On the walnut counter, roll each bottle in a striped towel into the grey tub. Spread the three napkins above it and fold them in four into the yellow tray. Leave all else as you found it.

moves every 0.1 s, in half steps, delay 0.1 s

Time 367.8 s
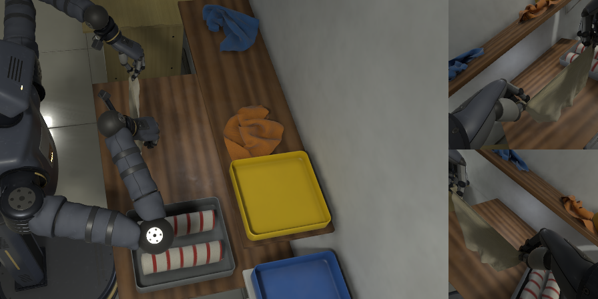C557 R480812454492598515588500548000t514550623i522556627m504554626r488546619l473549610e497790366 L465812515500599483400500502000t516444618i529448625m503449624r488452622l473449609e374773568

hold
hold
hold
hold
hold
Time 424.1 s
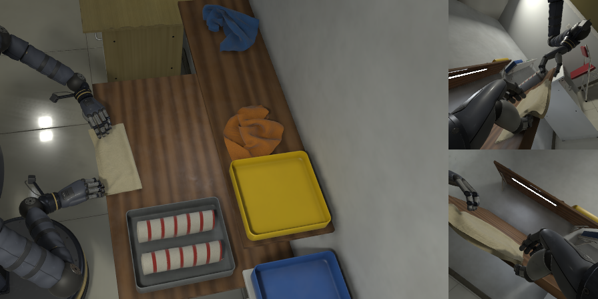C557 R438884443556574538568433531031t515524624i521570625m504570625r487570622l473572610e435843351 L433883502538570439463571560046t516481624i521420626m504419625r487419622l472417609e345823552

L498494503t498510500i500501500l500501500
Lt499509500m500501500
L497500500500502500500t499507500
hold
L500502500
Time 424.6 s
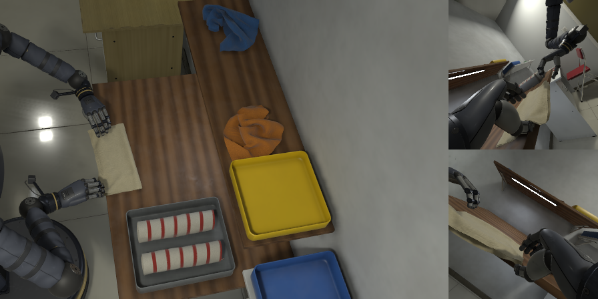C557 R438884443556574538568433531031t515524624i521570625m504570625r487570622l473572610e435843351 L432882502536571439465571561053t514489624i521421626m504421625r488420622l472418609e345822553

Lt501497500
Lt501495500
Lt501495500
hold
hold
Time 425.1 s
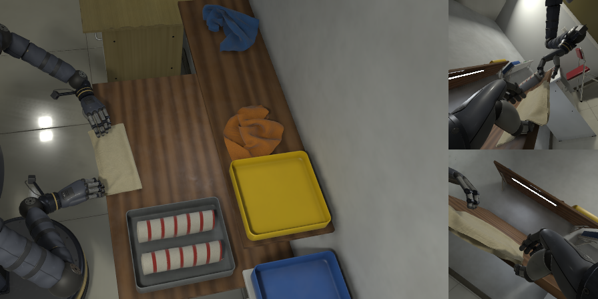C557 R438884443556574538568433531031t515524624i521570625m504570625r487570622l473572610e435843351 L432882502536571439465571561051t515487624i521421626m504421625r488420622l472418609e346822553

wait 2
Lt500499500r500501500
L500498500t500497500i500503500m500503500r500503500l500503500
L499498502502502501500t500493500i500504500m500502500r500506500l500506500
L498498503502504501500t500497500m500503500r500503500l500503500
L499498504502506501500t500495499i500504499r500506500l500506500
L502496504502506501500t501486497i500508498m500505499r500505500l500505500
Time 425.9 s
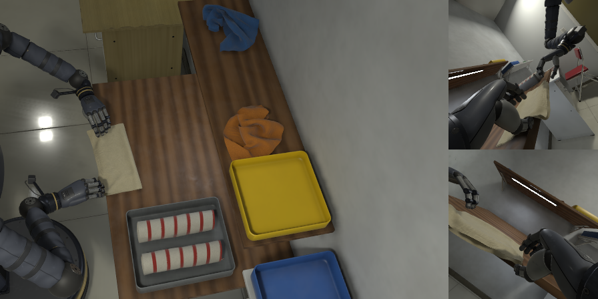C557 R438884443556574538568433531031t515524624i521570625m504570625r487570622l473572610e435843351 L432882502534571439466570562042t515481624i521425626m504424625r488425622l473423609e346821553

L505498504502506501500t500499500i500501500m500501500
L505500504502506501500t500492499i500505500m500503500r500503500l500503500
L509502504502508501500t499503501i500500501r500499500l499500500
L512504507503508502500t500496500i500502500r500502500l500502500
L517502507503508500500t501487497i500506499m500504499r500503500l500503500
